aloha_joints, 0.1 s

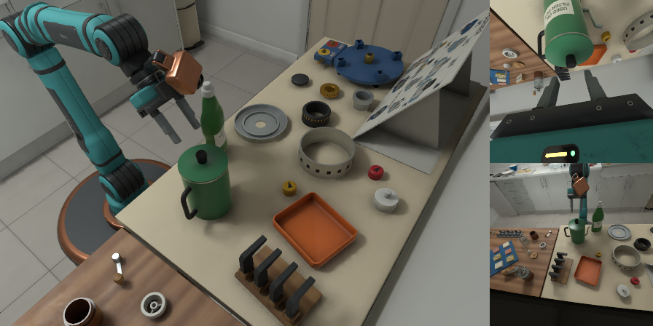R joints 21 -22 101 0 60 0, 524 -183 241, 61 -24 -76, 37 93 0, 48. Base. Camera 849 -676 765, -24 62 -74, 95 31 -5
[0.375, -0.381, 1.769, -0.005, 1.040, 0.005, 0.44, 0.000, 0.000, 0.000]

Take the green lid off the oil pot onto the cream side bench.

[0.373, -0.339, 1.803, -0.005, 0.961, 0.007, 0.44, 0.000, 0.000, 0.000]
